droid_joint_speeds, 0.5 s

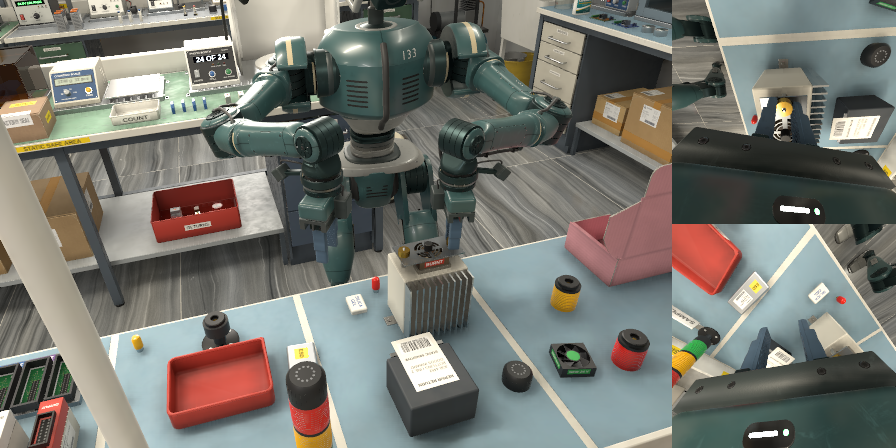R joints 85 28 -70 69 -100 105 154, 569 -186 227, 0 -1 -100, -91 42 0, 40. L joints 79 16 -72 77 -104 102 141, 521 60 182, 0 0 -100, 99 -12 0, 21. Torso joints 406. Base. Camera 1288 -219 756, -83 6 -55, 11 99 -5

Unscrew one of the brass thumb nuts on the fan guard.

[0.00, 0.00, 0.00, 0.00, 0.00, 0.00, 0.00, 0.63, -0.03, -0.01, 0.04, 0.00, -0.03, 0.02, 0.69, 0.68, 0.000, 0.000, 0.000, 0.000]
